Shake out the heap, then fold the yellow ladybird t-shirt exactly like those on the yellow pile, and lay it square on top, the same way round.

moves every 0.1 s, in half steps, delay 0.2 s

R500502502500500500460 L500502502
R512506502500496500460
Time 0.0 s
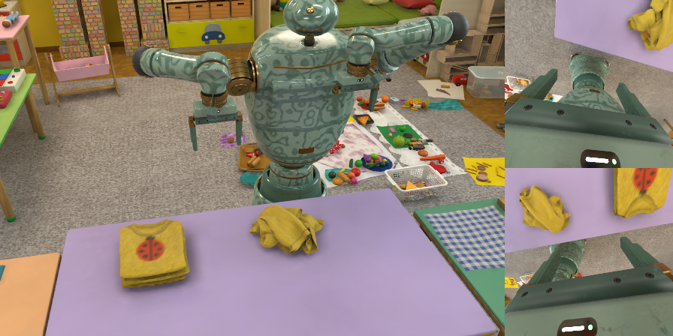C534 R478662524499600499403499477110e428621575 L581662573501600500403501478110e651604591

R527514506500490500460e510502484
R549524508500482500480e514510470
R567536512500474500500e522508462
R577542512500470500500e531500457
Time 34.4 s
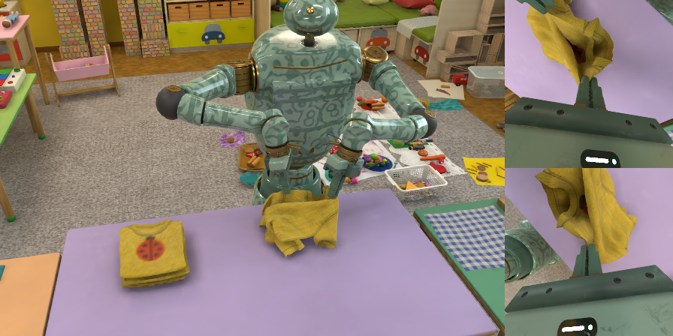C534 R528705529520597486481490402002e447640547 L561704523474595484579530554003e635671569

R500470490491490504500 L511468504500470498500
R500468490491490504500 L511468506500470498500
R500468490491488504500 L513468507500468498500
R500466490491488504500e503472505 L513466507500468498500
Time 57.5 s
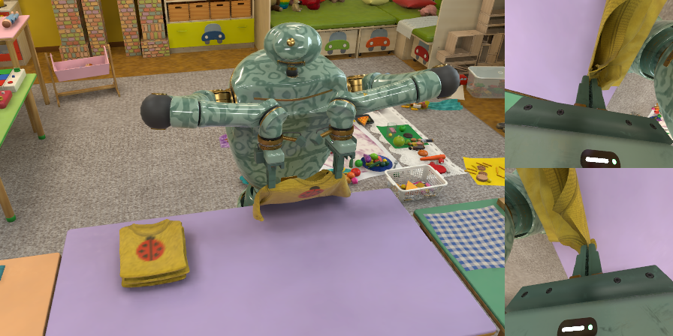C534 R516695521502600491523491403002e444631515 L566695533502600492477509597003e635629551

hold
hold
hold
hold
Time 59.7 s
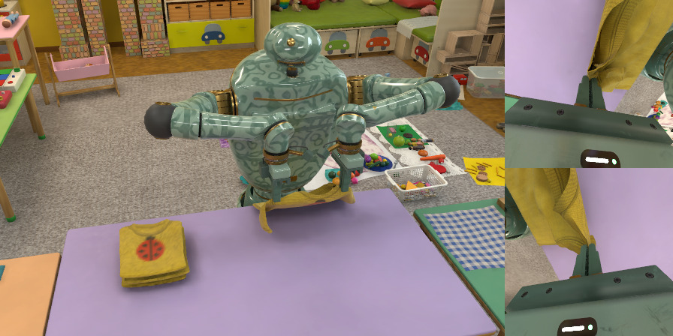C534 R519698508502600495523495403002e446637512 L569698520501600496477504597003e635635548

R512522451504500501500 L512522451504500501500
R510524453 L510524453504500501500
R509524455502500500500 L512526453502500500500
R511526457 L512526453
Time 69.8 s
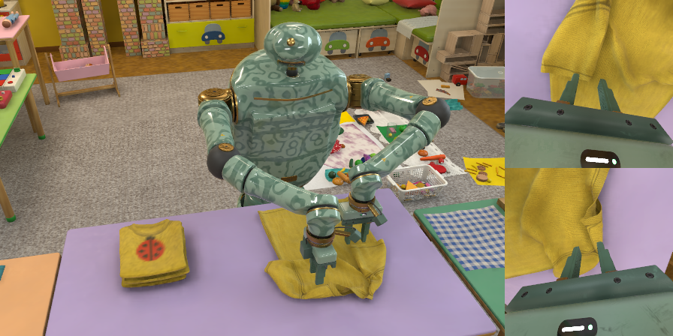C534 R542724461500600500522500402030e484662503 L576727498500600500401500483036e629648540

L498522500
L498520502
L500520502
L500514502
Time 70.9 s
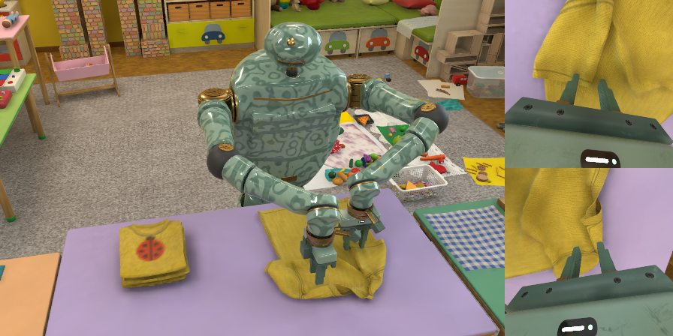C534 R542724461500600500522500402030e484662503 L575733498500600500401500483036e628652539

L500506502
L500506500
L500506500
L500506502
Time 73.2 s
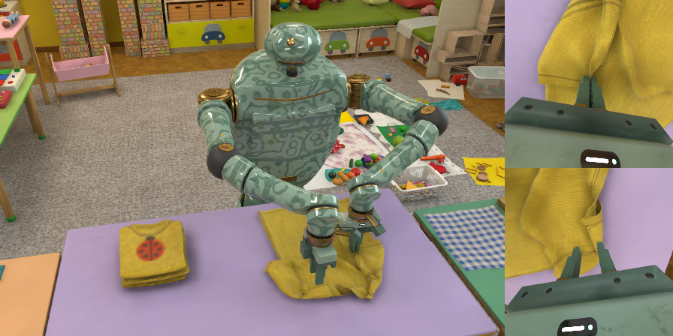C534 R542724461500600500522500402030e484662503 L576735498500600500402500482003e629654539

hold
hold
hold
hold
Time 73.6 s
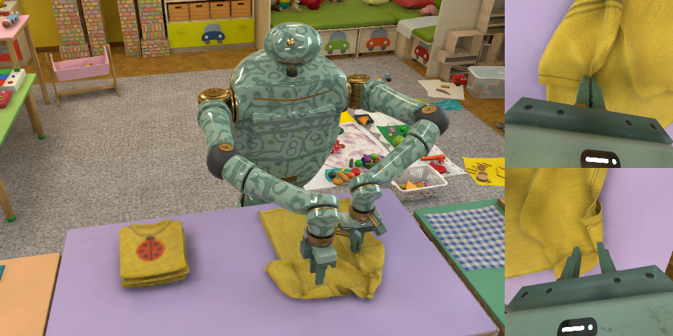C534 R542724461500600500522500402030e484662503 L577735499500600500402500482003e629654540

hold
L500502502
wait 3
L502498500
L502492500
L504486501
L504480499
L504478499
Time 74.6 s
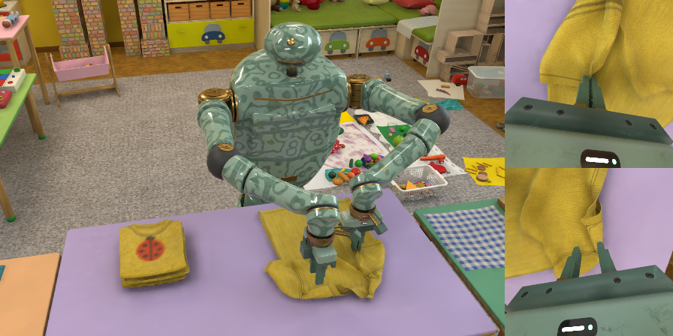C534 R542724461500600500522500402030e484662503 L577734499500600500402500482003e629653540

L504478499
L504482501
L504488501
L502494500
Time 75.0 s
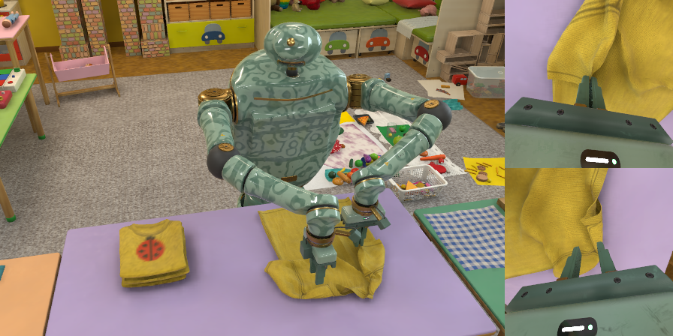C534 R542724461500600500522500402030e484662503 L578729498500600500402500482003e631650541

hold
hold
hold
L504496501498504500500
L510490500498508500500
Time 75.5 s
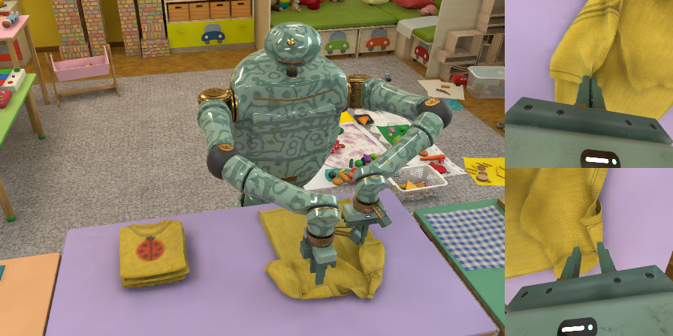C534 R542724461500600500522500402030e484662503 L579728498500600501402500482003e631649541

L517484497500512502500
L521482496500516500500
L523480497500518500500
L523482499500518500500
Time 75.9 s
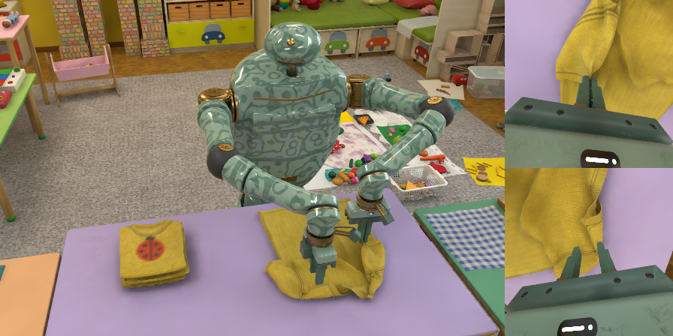C534 R542724461500600500522500402030e484662503 L582725498500600500400500490003e633648543

L523486497500516500500
L523490497500516500500
L523492497500518500500
L523492497498518500500
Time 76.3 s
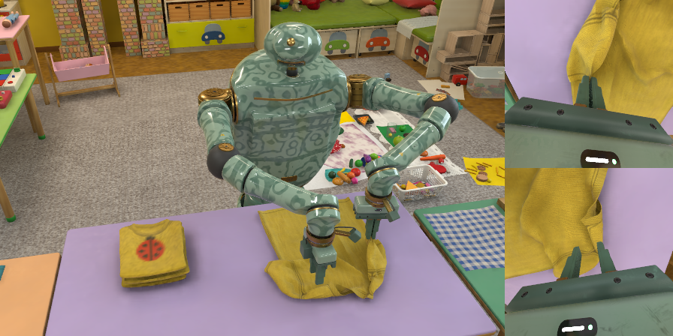C534 R542724461500600500522500402030e484662503 L586722497499600500400499501003e636648545

L524492495498516500500
L524494495500516498500
L524496495500516498500
L524498495500518500500
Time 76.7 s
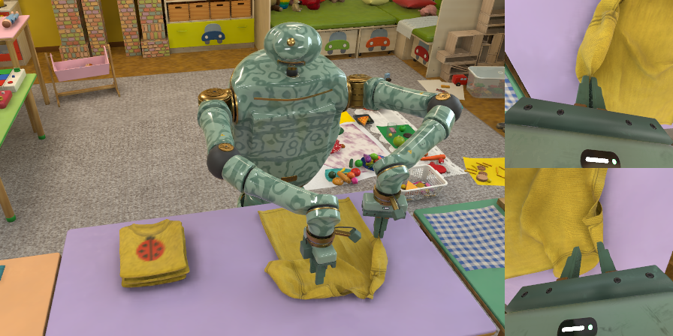C534 R542724461500600500522500402030e484662503 L592719496500600500401500516003e640648547

L523498497500518500500
L523500497500516500500
L524500495502516502500
L522502494503516507500
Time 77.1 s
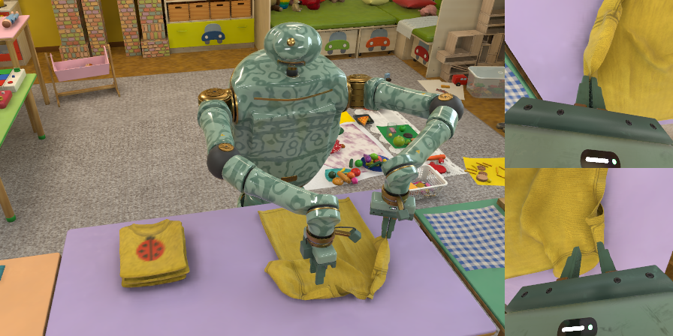C534 R542724461500600500522500402030e484662503 L596719495500600500404500527003e641649549

L519506496503514507500
L521508496503514507500
L521508496505514507500
L521510496505516507500
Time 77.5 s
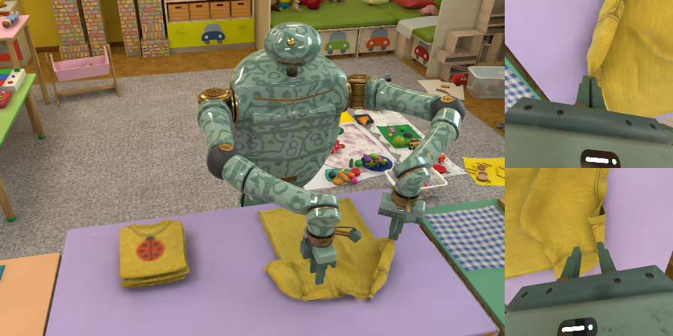C534 R542724461500600500522500402030e484662503 L601719493495600502408494538003e644653551

L519510496505516507500
L519510496503514507500
L521514498503514507500
L521514496505514507500
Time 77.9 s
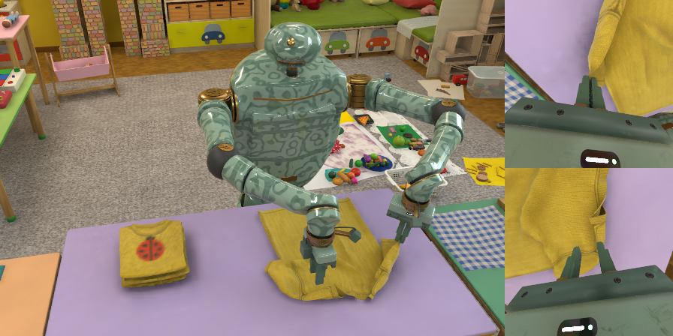C534 R542724461500600500522500402030e484662503 L605721492491599506412489547003e645655551

L521514496505516507500
L521516496503516507500
L523522497503514505500
L523526497505514505500
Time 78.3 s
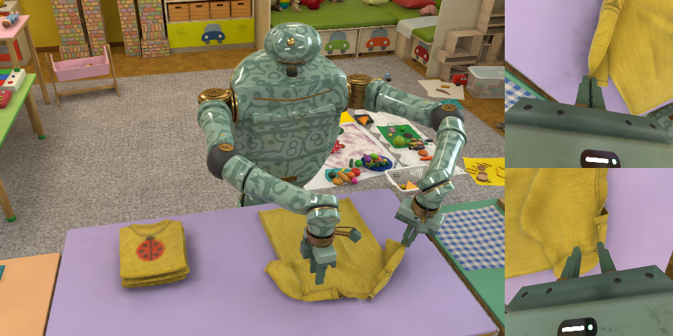C534 R542724461500600500522500402030e484662503 L610724491486598510419483556003e645659551

L521532496505514507500
L522534494505514507500
L517530495503512507500
L513522499501510504500
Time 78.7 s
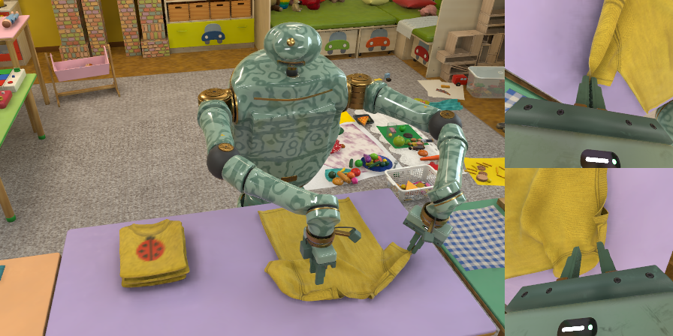C534 R542724461500600500522500402030e484662503 L615730490482597516427476564003e644665550

L508512502
hold
L500502500
hold
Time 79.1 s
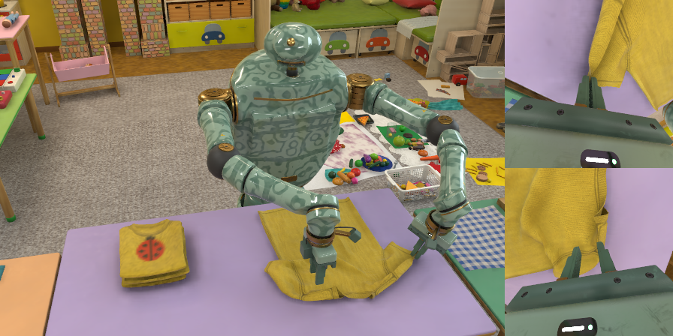C534 R542724461500600500522500402030e484662503 L617733489481597518430474567003e643667549

hold
R493500503500506500506
R487500505500514500500
R478500508500522500500
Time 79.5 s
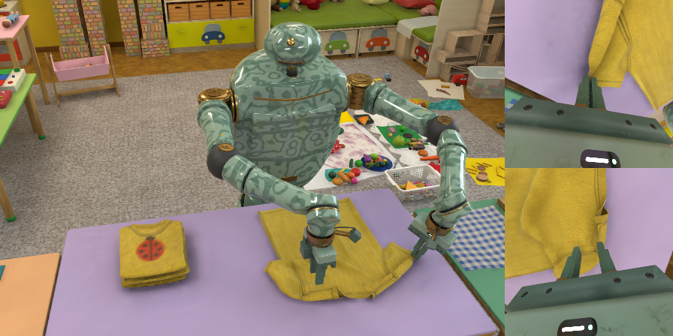C534 R542724461500600500521500402036e484662503 L617733489481597518430474567003e643667549

R473500511500526500500
R471498512500530500500
R471500512500530500500
R473500511500530500500
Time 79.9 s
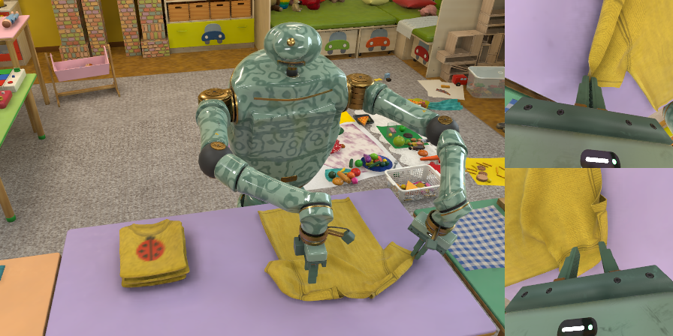C534 R538724463500600499505499400036e479661503 L617733489481597518430474567003e643667549

R473500511502530500500
R473500513502530500500
R473500513500530500500
R475500513500528500500
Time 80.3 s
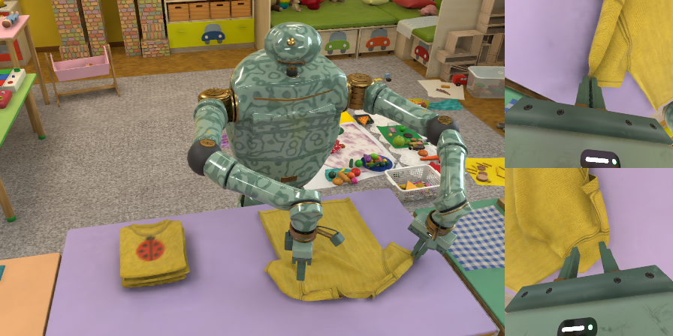C534 R532723465500600500483500402036e472658503 L617733489481597518430474567003e643667549

R475502513502530500500
R475502513502530500500
R475502513500530500500
R475502513500530500500
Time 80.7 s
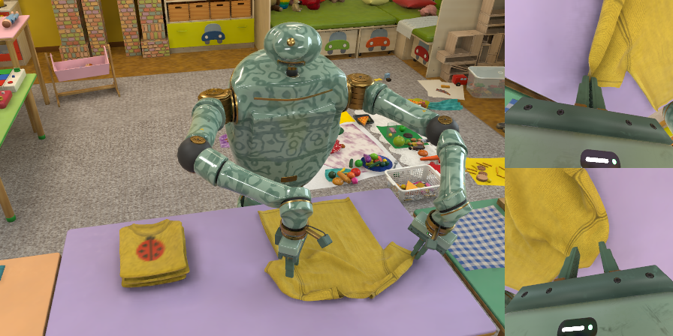C534 R526723468500600500459500409036e465656503 L617733489481597518430474567003e643667549

R477504514500530500500
R477506514500530500500
R477506514500530500500
R479506514502528500500e480484506
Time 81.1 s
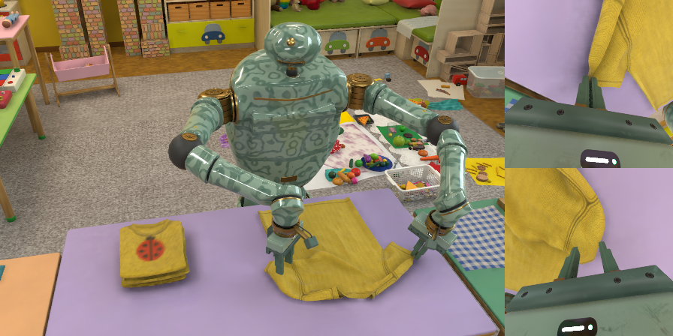C534 R521724470500600499440499420036e459654504 L617733489481597518430474567003e643667549

R478508516502530500500e485482505
R478510516500530500500
R481510514500528500500
R483510513500524500500
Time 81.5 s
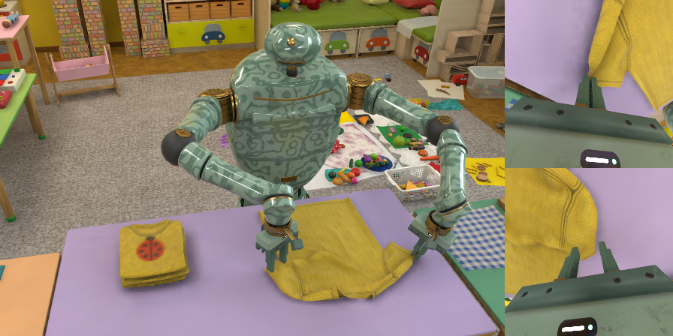C534 R516725473500600500424500435036e455652506 L617733489481597518430474567003e643667549

R488506508500516500500
R493504505500508500500
hold
hold
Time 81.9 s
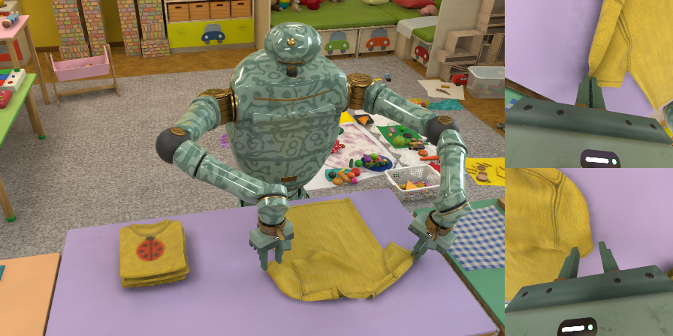C534 R514726475500600499416500446036e452651506 L617733489481597518430474567003e643667549

hold
R501502504500506500497
R500502508500514500500
R502502511500522500500
R501504513500526500500
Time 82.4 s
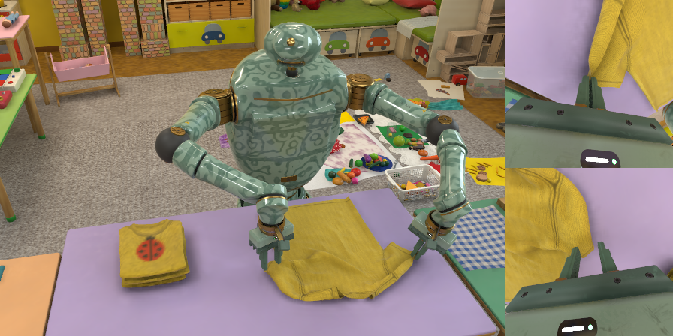C534 R514727475500600500414500448033e452651506 L617733489481597518430474567003e643667549

R501504513500528500500
R500506512500530500500
R500506512500530500500
R500506510500530500500
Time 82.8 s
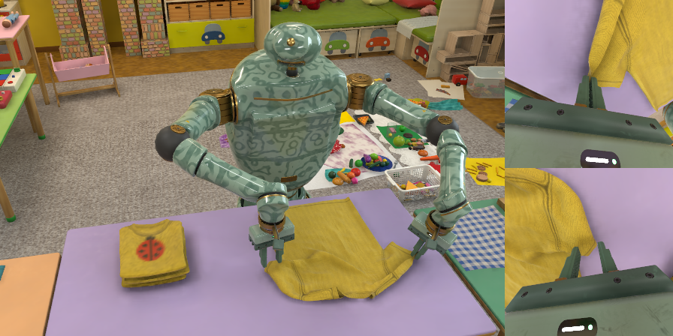C534 R514727478500600500405500469033e452650507 L617733489481597518430474567003e643667549

R500506510500528500500
R500506510500528500500
R498506510500530500500
R496506509500530500500
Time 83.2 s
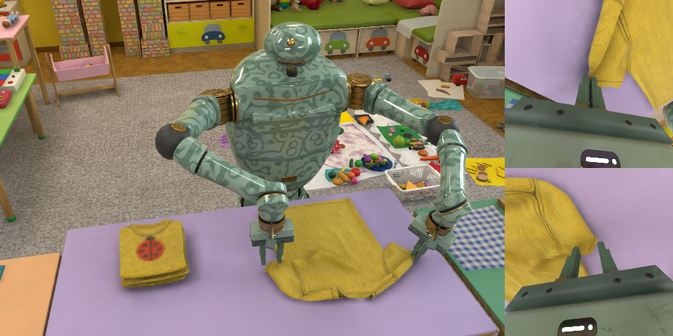C534 R514728480500600499401500490033e452648507 L617733489481597518430474567003e643667549

R496508509500530500500
R496508507500528500500
R497508505500528500500
R496508507500530500500
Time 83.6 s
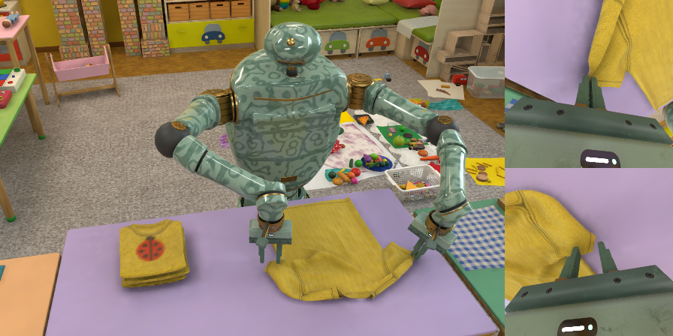C534 R513730482500600499401500512033e452647507 L617733489481597518430474567003e643667549

R496508507500530500500
R494510507500528500500
R493512505500528500500
R493510505500528500500
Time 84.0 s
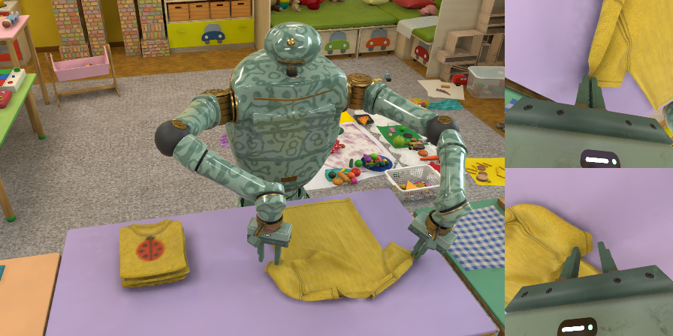C534 R513731483500600499406500533033e452646507 L617733489481597518430474567003e643667549

R495508503500524500500
R495506503500518500500
R498504502
hold
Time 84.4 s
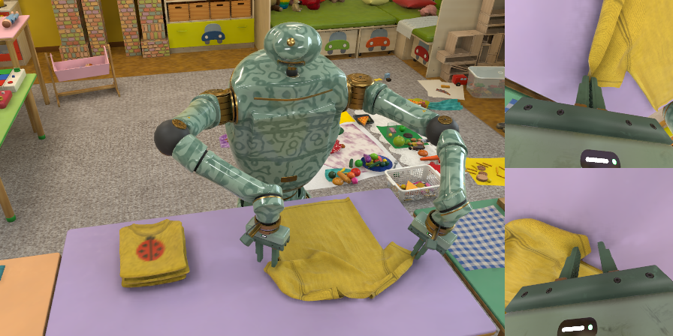C534 R512733483500600499412500548033e452646507 L617733489481597518430474567003e643667549

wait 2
R500504500
R500506500
R500506502
R500506502
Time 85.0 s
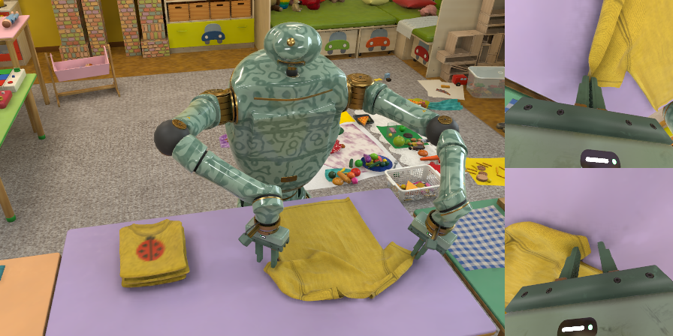C534 R511734483500600499413500550033e452646507 L617733489481597518430474567003e643667549

R500506502
R500506500
R500506500
R500506502
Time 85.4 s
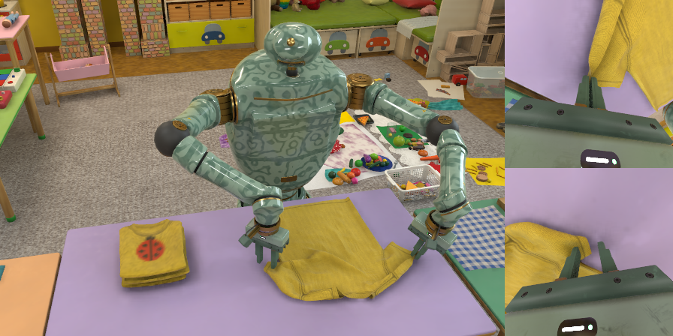C534 R511734483500600500413500550033e452647507 L617733489481597518430474567003e643667549

R500506502
hold
R500506500
hold
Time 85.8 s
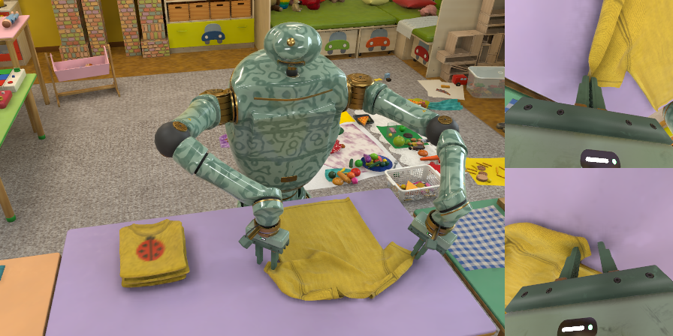C534 R511735483500600500413500550033e452647507 L617733489481597518430474567003e643667549

R500506502
R500506502
R500506502
R500506500
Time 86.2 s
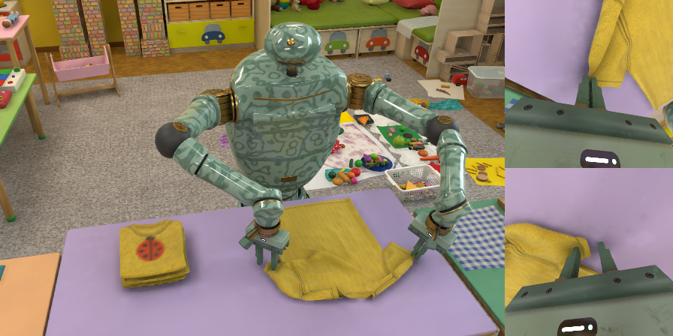C534 R512736483500600499413500550033e452648507 L617733489481597518430474567003e643667549

R500502502
hold
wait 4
R500502500500500500467
hold
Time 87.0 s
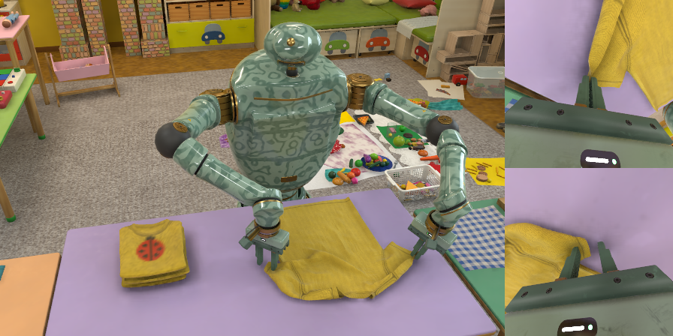C534 R512736483500600499413500550033e452648507 L617733489481597518430474567003e643667549

hold
hold
R498504502
hold
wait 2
